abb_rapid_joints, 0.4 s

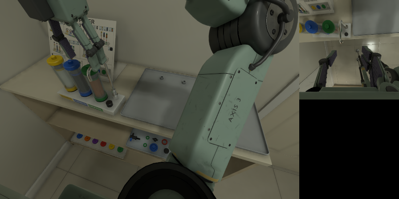R joints 18 124 -47 105 -51 112 111, 446 259 1167, 12 7 -99, -6 -99 -8, 70. Torso joints 602. Base. Head 18 49. Camera 230 24 1328, 62 20 -75, 31 -95 0
MoveAbsJ [18.1,123.8,-47.3,104.6,-50.7,112.4,111.2], vmax, fine, tool0;
g_MoveTo 70.1;
Set_torso [601.7];
Set_base [0.0,0.0,0.0];
Set_head [17.9,49.0];

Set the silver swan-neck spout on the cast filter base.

Stop;
